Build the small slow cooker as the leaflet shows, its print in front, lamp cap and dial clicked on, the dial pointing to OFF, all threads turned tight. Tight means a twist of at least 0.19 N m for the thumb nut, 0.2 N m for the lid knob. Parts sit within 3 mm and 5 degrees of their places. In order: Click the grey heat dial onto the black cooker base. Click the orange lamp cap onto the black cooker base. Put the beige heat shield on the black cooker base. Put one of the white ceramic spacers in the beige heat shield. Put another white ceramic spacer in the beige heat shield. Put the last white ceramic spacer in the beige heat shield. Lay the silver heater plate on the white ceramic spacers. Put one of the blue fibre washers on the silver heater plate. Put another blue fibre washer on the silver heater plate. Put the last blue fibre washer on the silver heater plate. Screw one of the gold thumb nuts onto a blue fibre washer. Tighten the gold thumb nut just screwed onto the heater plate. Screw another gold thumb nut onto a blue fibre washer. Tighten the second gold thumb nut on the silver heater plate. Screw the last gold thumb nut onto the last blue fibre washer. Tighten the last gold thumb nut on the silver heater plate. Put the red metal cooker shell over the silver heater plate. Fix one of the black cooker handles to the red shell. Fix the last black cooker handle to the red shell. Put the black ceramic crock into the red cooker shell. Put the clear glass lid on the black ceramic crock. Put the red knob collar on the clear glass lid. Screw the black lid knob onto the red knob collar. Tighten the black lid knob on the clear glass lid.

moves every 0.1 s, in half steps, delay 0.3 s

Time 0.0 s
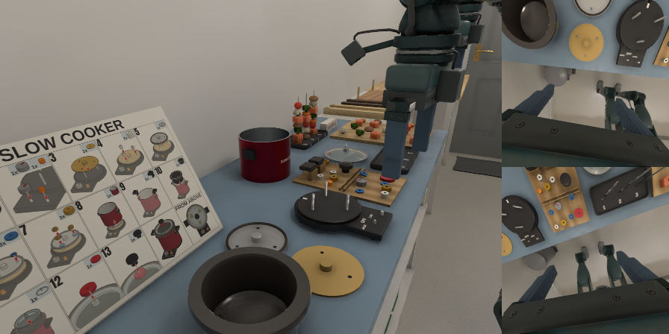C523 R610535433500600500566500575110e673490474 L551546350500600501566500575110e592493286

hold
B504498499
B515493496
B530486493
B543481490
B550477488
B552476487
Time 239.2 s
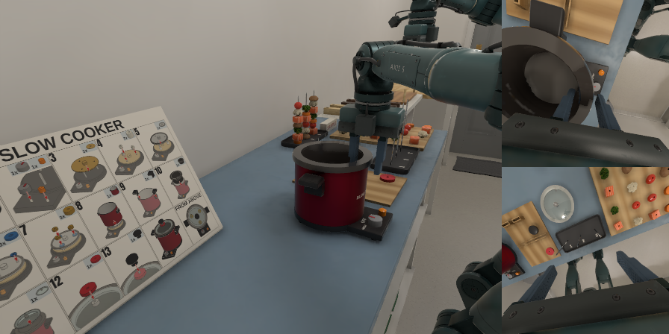C523 R618535491500600500570500571110e685493523 L555569399499600502582502443039e569518324

R518500520 L512440566e456486569
R507500507 L518476598498500501491e446484600
L522512615
L521532617
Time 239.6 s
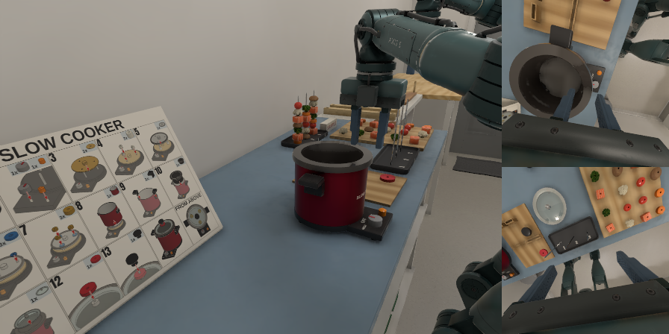C523 R624535497499600500570500571110e693494525 L557555406499600502582502443039e563516332

L523540616500498500500
L522544615
L522544615
L520544616
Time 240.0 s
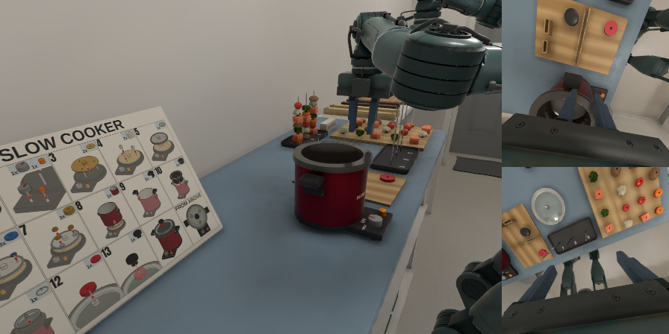C523 R624535497500600500570500571110e693494525 L563561434499600501582501443030e554516356

L520544616e505510614
L520544616
L522544615501500502500
L522544615
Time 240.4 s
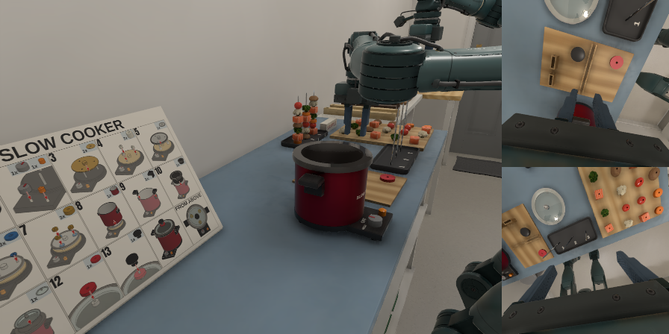C523 R624535497500600500570500571110e693494525 L567569455500600501583501444030e553519381

L520544616
L520542616
L519540609
L517536599
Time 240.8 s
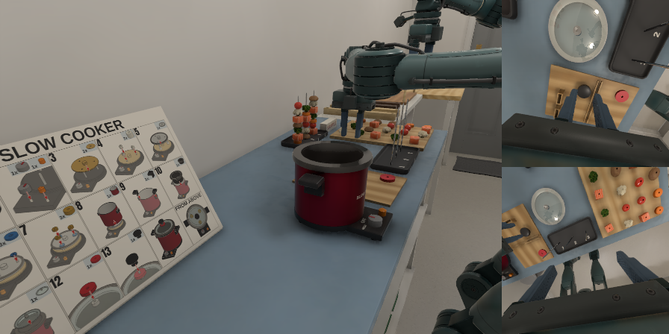C523 R624535497500600500570500571110e693494525 L572578479500600500583500444030e559523405

L510528574501498502500
L506518549
L501510523
hold
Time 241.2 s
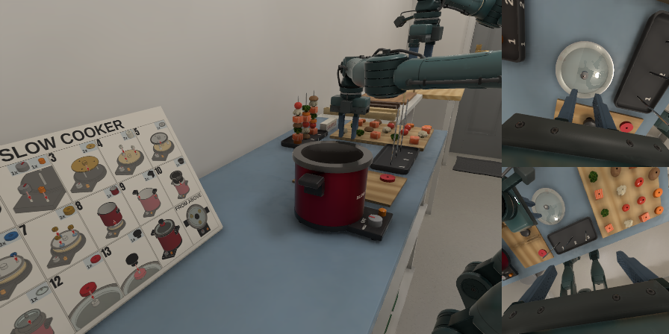C523 R624535497500600500570500571110e693494525 L577585500500600500583500444030e573527424

hold
hold
hold
L502512499501500497500
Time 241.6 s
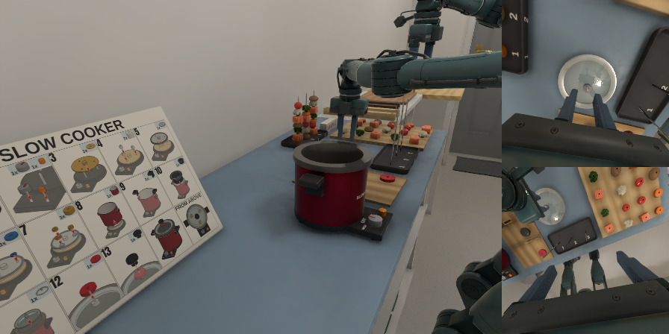C523 R624535497500600500570500571110e693494525 L577586502500600500583501444030e576527427

L505526497e497508492
L505538497501500497500e499512496
L502540499
L500538500
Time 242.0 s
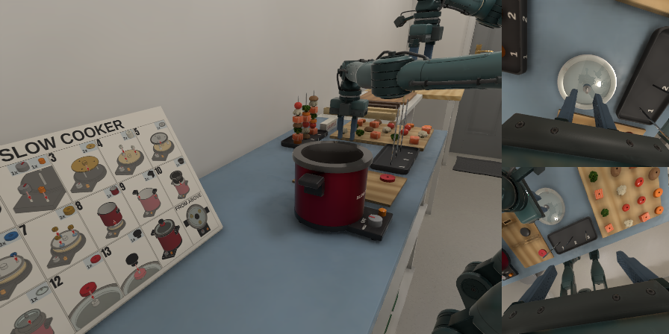C523 R624535497500600500570500571110e693494525 L577589502501600501583500444030e575528427

L500530500
L500516500
hold
hold
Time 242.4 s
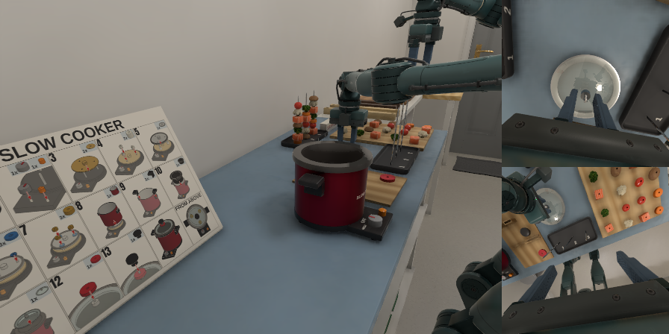C523 R624535497500600500570500571110e693494525 L578597502501600501583499445030e576532427

L500500500500502500470
hold
hold
hold
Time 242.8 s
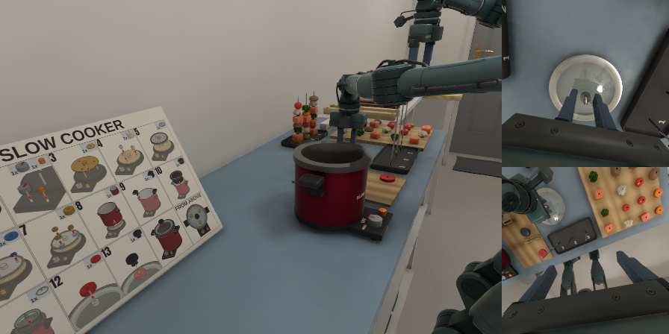C523 R624535497500600500570500571110e693494525 L578597502501600501583499444024e576532427

hold
hold
L500480500
L500454500
L498418497
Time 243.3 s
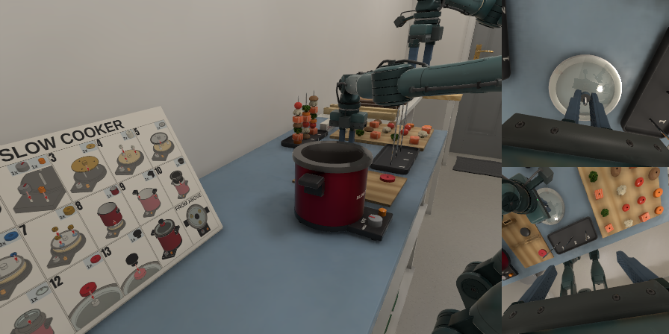C523 R624535497500600500570500571110e693494525 L578597502501600501583499444017e576532427

L496390491500498500500
L495374482e476438482
Re500500500 L490374470e473434473
L483382452e466442458
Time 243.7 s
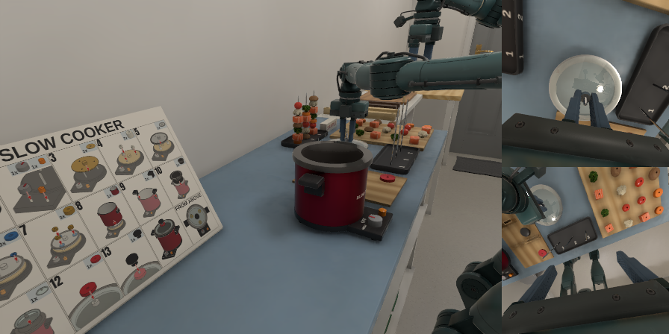C523 R624535497500600500570500571110e693494525 L577582501501600501583500444017e574525425

L474396431e457450437
L464426409
L457454390
L452480379499502498500
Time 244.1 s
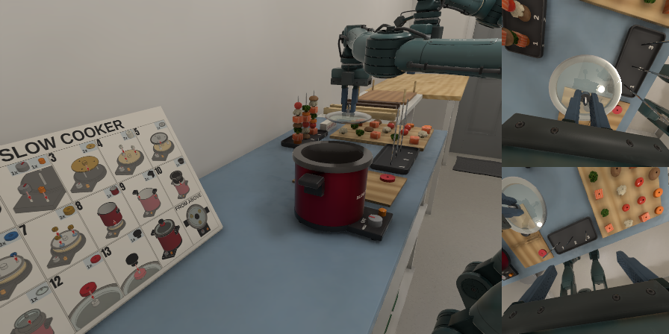C523 R624535497499600500570500571110e693494525 L573557491501600501583500444017e566513416

L451496377
L450504375e468504380
L452502374497500499500
L452502374
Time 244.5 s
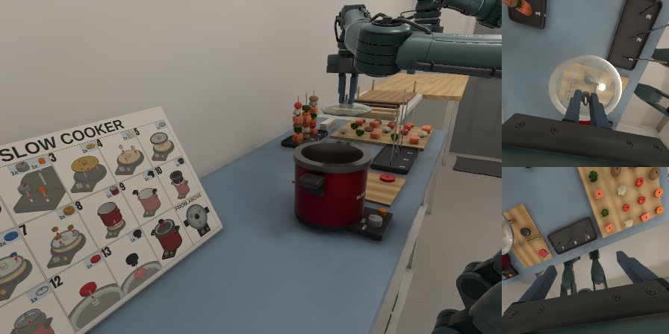C523 R624535497500600500570500571110e693494525 L563551467501600502583501444017e555512393

L452502374
L450502375
L451500377499502498500
L454502382
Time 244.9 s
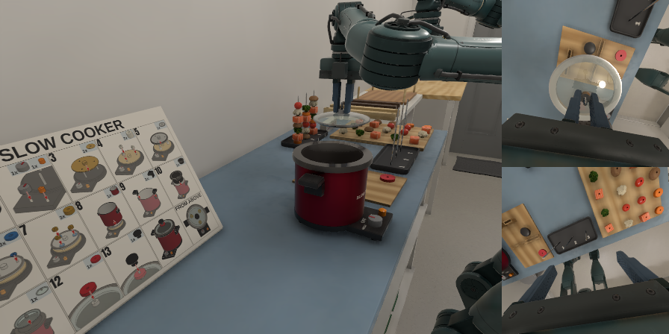C523 R624535497499600500570500571110e693495525 L553551441500600501583501444017e552514367

L458502391
L470508421
L481514453e517500460
L492512481e508496483
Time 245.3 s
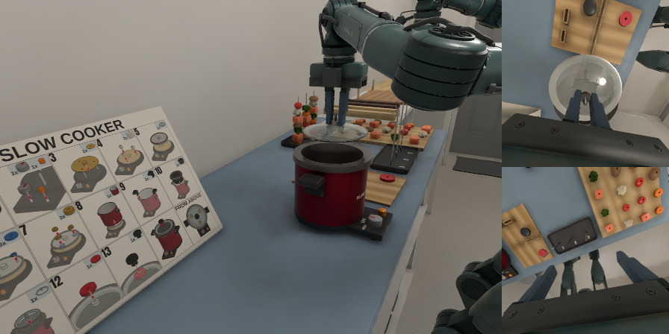C523 R624535497500600500570500571110e693495525 L543551416500600501582500443017e557516344

hold
L500500500
hold
L500500500
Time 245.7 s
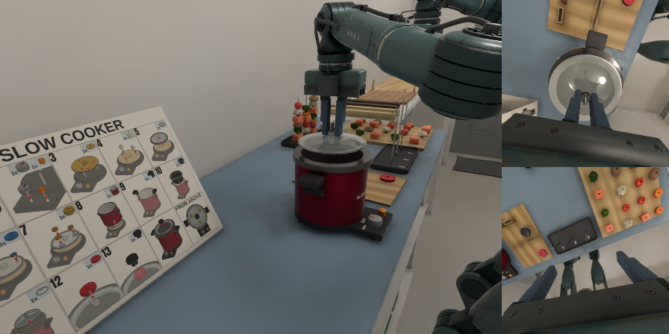C523 R624535497500600500570500571110e693494525 L540554410500600500582500443017e559516339

L500508500501500502500
L502516499
L502518499
L502518499500498500500
L500516500
L500512500
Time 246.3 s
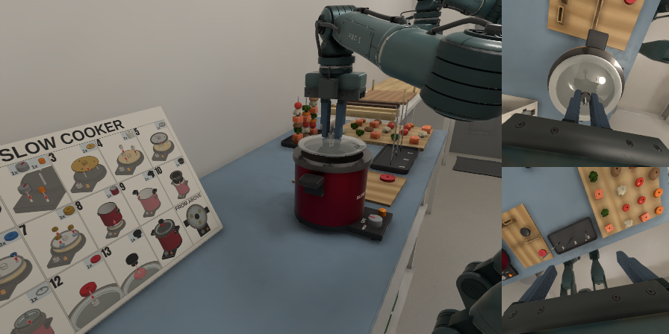C523 R624535497500600500570500571110e693494525 L540556410499600501582501443017e560517338

L500506500
hold
hold
L500502500500500500513
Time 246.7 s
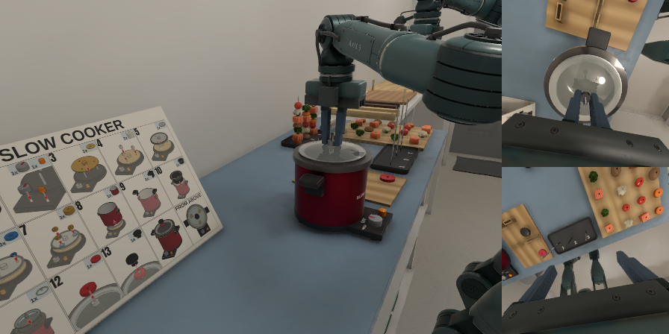C523 R624535497500600500570500571110e693494525 L540559410499600501583501444017e560517338

hold
hold
hold
hold
hold
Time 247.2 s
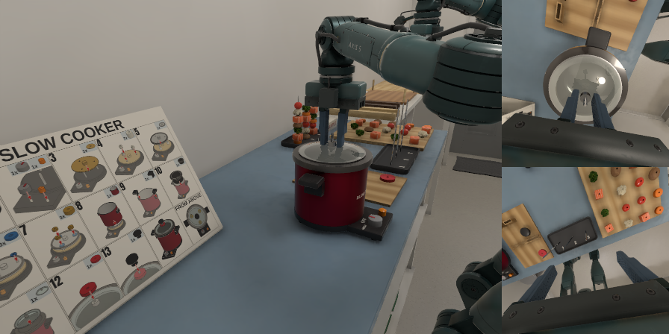C523 R624535497500600500570500571110e693494525 L540559410499600501583501444030e560517338

L500480500
L502462503
L517446515
L536442529500502500517
L557460547
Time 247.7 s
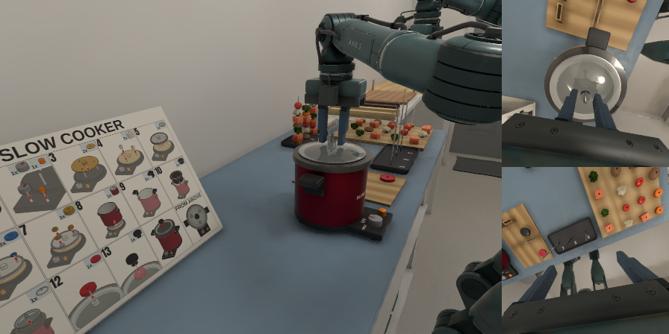C523 R624535497500600500570500571110e693494525 L540556410499600501583501444030e560517338

L574484559
L580498565499502498500e481488555
L581502566
L581502566500502500500
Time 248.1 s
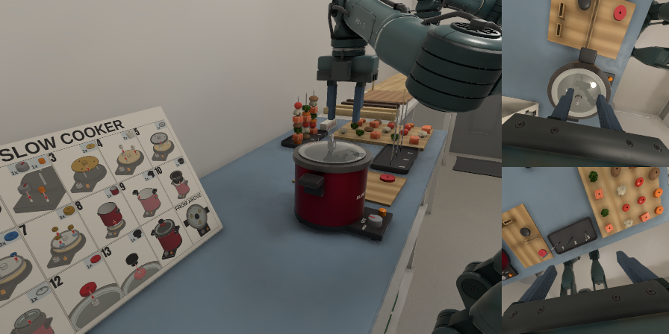C523 R624535497500600500570500571110e693494525 L552547419499600501582501443047e556514346

L581506566
L579518563500502500500
L575532561e494500575
L568550556500502500500
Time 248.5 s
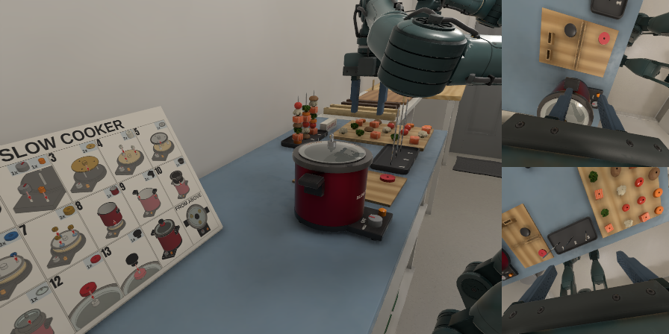C523 R624535497500600500570500571110e693494525 L571548434499600501581501442047e553512361

L560566549500502500500
L548582538
L536592529
L526598521
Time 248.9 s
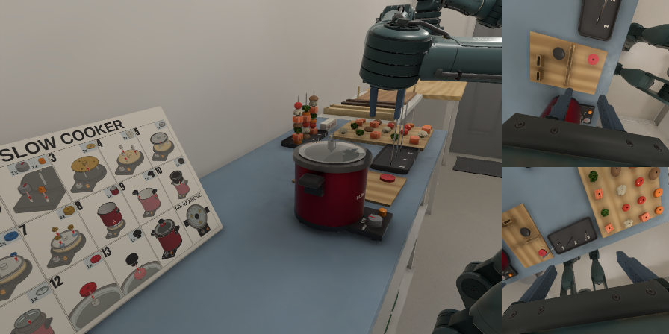C523 R624535497500600500570500571110e693494525 L584558445499600500581500441047e552515377

L520600516
L511600510e506542513
L506594506500502500500
L504574502
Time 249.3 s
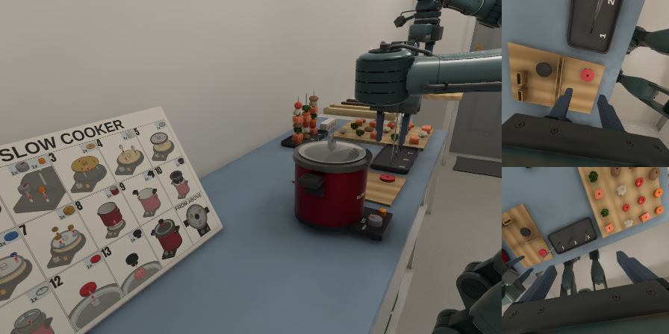C523 R624535497500600500570500571110e693494525 L590578450500600500581500441047e553525384

L503550501
L500524500
hold
hold
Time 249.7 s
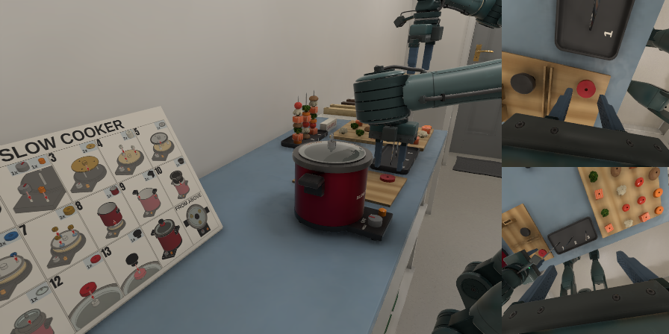C523 R624535497500600500570500571110e693494525 L592594451500600500580500440047e554532385

hold
L502510499
L502520499
L502524499
L500522500
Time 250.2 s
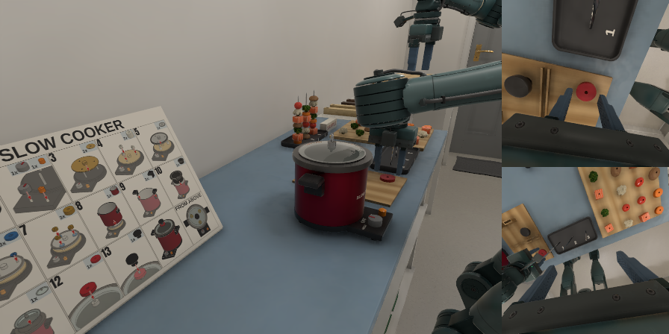C523 R624535497500600500570500571110e693494525 L592596450500600500580500440047e554532385

L500514500
hold
hold
L500500500500500500460
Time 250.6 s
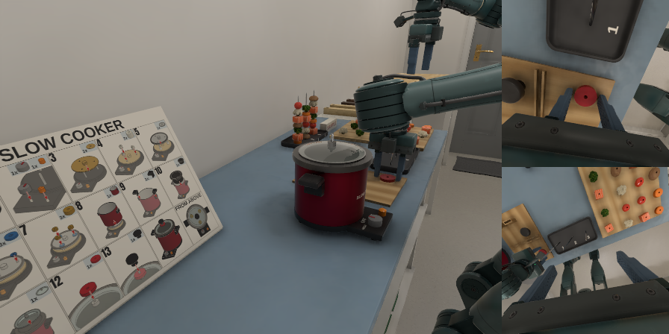C523 R624535497500600500570500571110e693494525 L592600450500600500580500440047e555535385

L500500500500500500460
L500500500500500500460
L500500500500500500460
hold
hold
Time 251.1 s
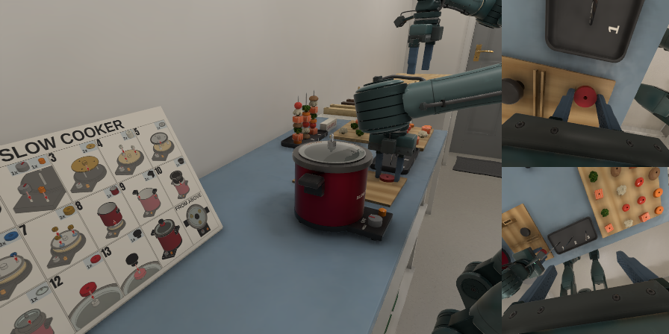C523 R624535497500600500570500571110e693494525 L592600450500600500580500440039e555535385

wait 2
L500478500
L499454498
L494424494
L486404490
L475396480e491442475
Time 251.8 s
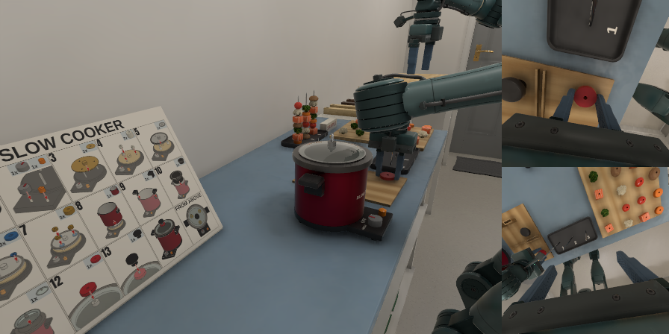C523 R624535497500600500570500571110e693494525 L592596450500600500580500440039e554533385

L464400471
L452408462500498500500
L442418454
L432430447
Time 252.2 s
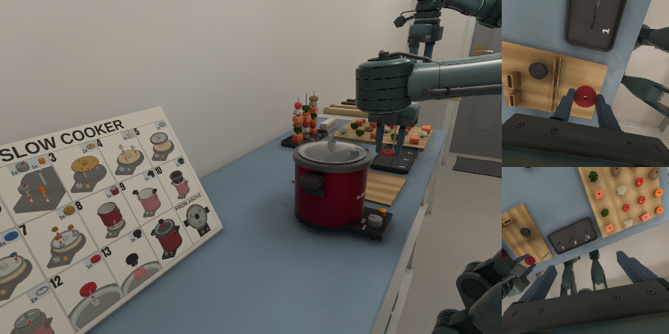C523 R624535497500600500570500571110e693495525 L587575446500600500580500440039e552522379

L426440441499498498500
L424450438
L420458435500498500500
L417466435
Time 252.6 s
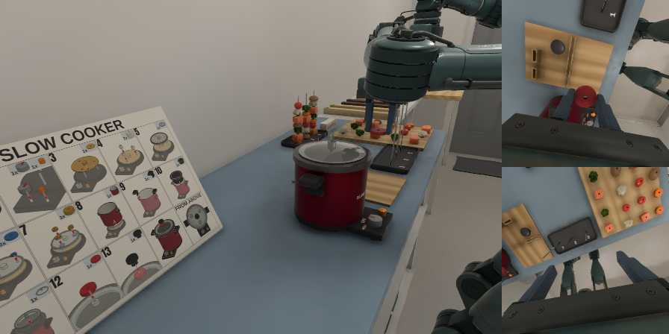C523 R624535497499600500570500571110e693495525 L570558434500600500581500441039e553516363

L414470434500498500500e519494433
L414476434e520492442
L420480435498498501500
L438488449
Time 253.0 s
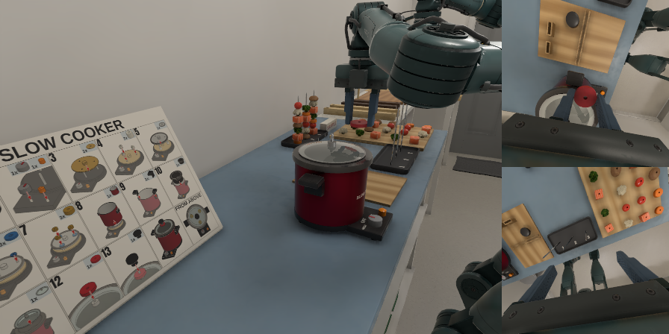C523 R624534497499600500570500571110e693494525 L552551420500600501582500442039e556515348

L457492466
L477496484
hold
hold
